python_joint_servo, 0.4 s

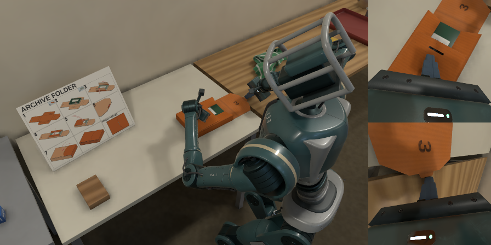R joints 9 91 -44 125 -150 42 -19, 400 -402 15, 59 -7 -81, 80 -9 59, 0. L joints 46 3 -51 80 -127 69 -41, 500 -128 48, 17 -63 -76, -98 -1 -21, 0. Torso joints 341. Base. Camera -117 800 1098, 44 -56 -70, -81 -59 -3
right.servo_j([0.165, 1.586, -0.761, 2.177, -2.614, 0.739, -0.330])
right.gripper.move(0.000)
left.servo_j([0.804, 0.048, -0.899, 1.402, -2.218, 1.211, -0.716])
left.gripper.move(0.000)
torso.move(0.341)
base.move(0.000, 0.000, 0.000)

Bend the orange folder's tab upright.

right.servo_j([0.175, 1.556, -0.751, 2.171, -2.595, 0.765, -0.358])
left.servo_j([0.797, 0.042, -0.917, 1.352, -2.227, 1.213, -0.729])
torso.move(0.339)
